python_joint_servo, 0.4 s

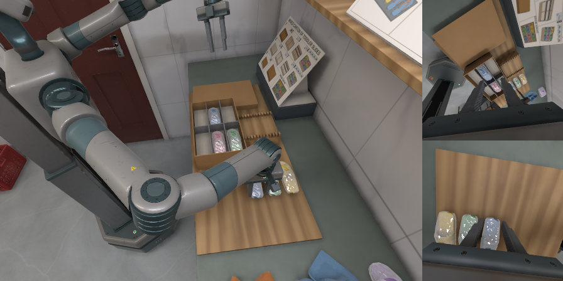R joints 80 83 -95 88 -91 75 -55, 480 -671 872, 0 0 -100, -87 50 0, 53. L joints 105 -8 -87 36 -61 92 -95, 695 -164 1189, -14 -37 -92, 61 -77 21, 48. Torso joints 724. Base. Camera 169 -900 1631, 33 56 -76, 81 -58 -8
right.servo_j([1.391, 1.456, -1.653, 1.535, -1.585, 1.307, -0.964])
right.gripper.move(0.053)
left.servo_j([1.837, -0.142, -1.515, 0.634, -1.061, 1.610, -1.665])
left.gripper.move(0.048)
torso.move(0.724)
base.move(0.000, 0.000, 0.000)

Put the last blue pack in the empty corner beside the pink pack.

right.servo_j([1.348, 1.441, -1.668, 1.517, -1.587, 1.248, -0.965])
left.servo_j([1.837, -0.141, -1.515, 0.636, -1.061, 1.609, -1.664])
